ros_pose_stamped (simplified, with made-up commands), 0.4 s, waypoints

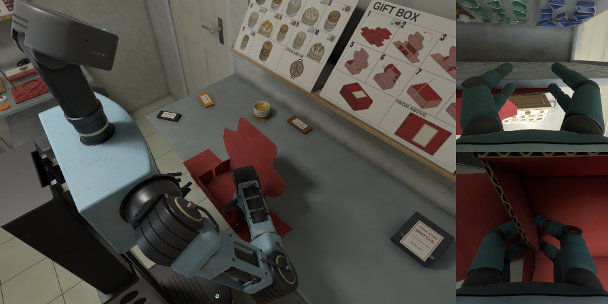R 346 -97 817, 0 0 -100, 4 100 0, 0, tips 18 -6 130, 19 9 130, -19 6 130, -19 -8 130. L 248 207 762, 95 9 -31, -10 100 0, 55, tips 19 36 131, 19 -36 131, -19 -36 131, -19 35 131. Base. Camera 45 -478 1703, 36 56 -75, 80 -60 -6
right_pose: {position: {x: 0.3461, y: -0.0973, z: 0.8167}, orientation: {x: 0.021, y: 1.000, z: 0.001, w: 0.001}}
right_gripper: {position: 0.0000}
right_thumb: {thumb_x: 0.0181, thumb_y: -0.0058, thumb_z: 0.1298}
right_index: {index_x: 0.0186, index_y: 0.0090, index_z: 0.1299}
right_middle: {middle_x: -0.0186, middle_y: 0.0065, middle_z: 0.1299}
right_ring: {ring_x: -0.0186, ring_y: -0.0082, ring_z: 0.1300}
left_pose: {position: {x: 0.2484, y: 0.2074, z: 0.7625}, orientation: {x: -0.040, y: 0.807, z: 0.028, w: 0.588}}
left_gripper: {position: 0.0551}
left_thumb: {thumb_x: 0.0186, thumb_y: 0.0358, thumb_z: 0.1311}
left_index: {index_x: 0.0186, index_y: -0.0355, index_z: 0.1308}
left_middle: {middle_x: -0.0186, middle_y: -0.0357, middle_z: 0.1312}
left_ring: {ring_x: -0.0186, ring_y: 0.0352, ring_z: 0.1309}
base: {forward: 0.0000, left: 0.0000, turn_left: 0.000}

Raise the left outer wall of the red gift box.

right_pose: {position: {x: 0.3444, y: -0.0985, z: 0.8080}, orientation: {x: 0.020, y: 1.000, z: 0.000, w: 0.000}}
right_gripper: {position: 0.0002}
right_thumb: {thumb_x: 0.0184, thumb_y: 0.0015, thumb_z: 0.1272}
right_index: {index_x: 0.0186, index_y: -0.0038, index_z: 0.1246}
right_middle: {middle_x: -0.0186, middle_y: -0.0046, middle_z: 0.1251}
right_ring: {ring_x: -0.0186, ring_y: 0.0039, ring_z: 0.1252}
left_pose: {position: {x: 0.2754, y: 0.2065, z: 0.7682}, orientation: {x: -0.041, y: 0.811, z: 0.027, w: 0.583}}
left_thumb: {thumb_x: 0.0186, thumb_y: 0.0359, thumb_z: 0.1311}
left_index: {index_x: 0.0186, index_y: -0.0357, index_z: 0.1308}
left_middle: {middle_x: -0.0186, middle_y: -0.0360, middle_z: 0.1312}
left_ring: {ring_x: -0.0186, ring_y: 0.0353, ring_z: 0.1309}
base: {forward: 0.0001, left: -0.0002, turn_left: 0.000}
